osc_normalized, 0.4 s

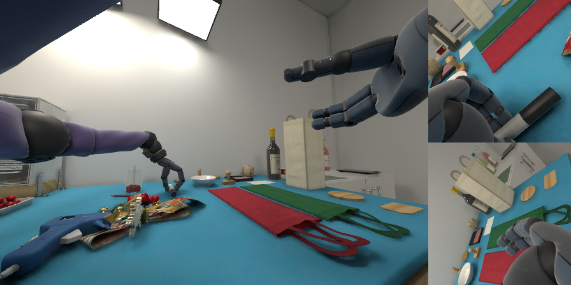R 504 -19 223, 47 88 -7, 79 -45 -40, 83, tips 17 -11 104, 26 92 107, 7 92 107. L 727 391 21, -1 1 -100, -70 72 1, 15, tips 16 -23 106, 26 -54 107, 7 -54 107. Camera 271 34 145, 92 37 8, 38 -93 0

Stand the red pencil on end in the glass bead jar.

[0.000, 0.000, 0.000, 0.000, 0.000, 0.000, -1.00, 0.000, 0.000, 0.000, 0.000, 0.000, 0.000, 0.000, 0.000, 0.000, -0.175, 0.018, 0.045, 0.000, 0.003, -0.211, 1.00, 0.011, -0.069, -0.024, 0.000, 0.050, -0.022, 0.000, 0.031, -0.009]
